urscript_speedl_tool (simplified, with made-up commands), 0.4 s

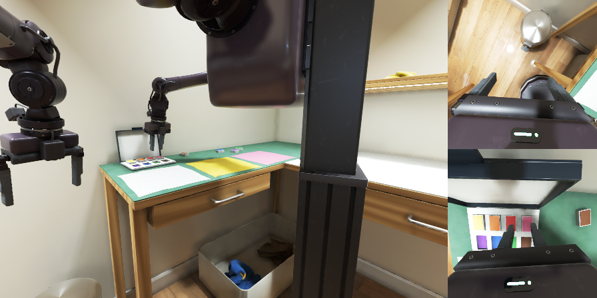R -322 162 967, -17 98 14, 65 0 76, 35. L -381 160 420, -16 98 8, 44 0 90, 110. Base. Camera 1031, 0 17 99, 100 0 0

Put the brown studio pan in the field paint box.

right: speedl(in_tool([-0.020, 0.208, -0.004, 0.04, -0.07, -0.22]), a=5)
right: rq_move(173)
left: speedl(in_tool([0.000, 0.001, -0.001, 0.00, 0.00, 0.00]), a=5)
left: rq_move(0)
set_base([0.000, 0.000, 0.000])
